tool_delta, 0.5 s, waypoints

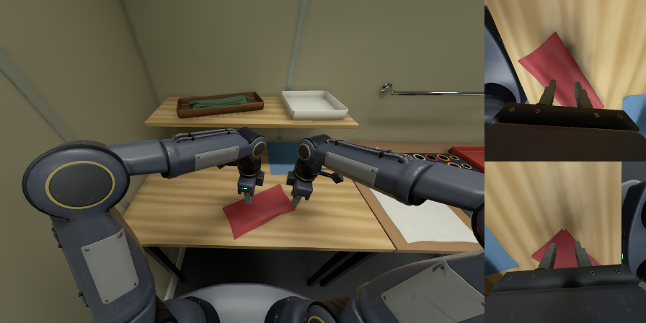R 185 483 339, -3 100 1, -24 0 -97, 36. L 24 468 339, 3 100 -1, 24 0 97, 36. Base. Head 0 42. Camera 549, 0 67 74, 100 0 0

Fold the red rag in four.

R500501507501497563500 L447586516504499564500 B500500500 E500500
